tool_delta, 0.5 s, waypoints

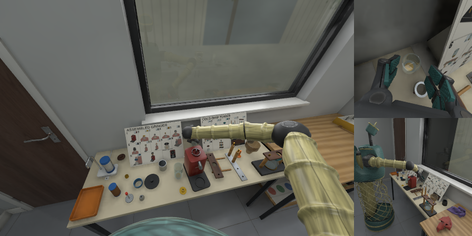R 140 727 679, 29 80 52, 88 0 -48, 71. Base. Camera 841, 0 60 80, 100 0 0

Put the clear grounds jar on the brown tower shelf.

R492496568 B500500500
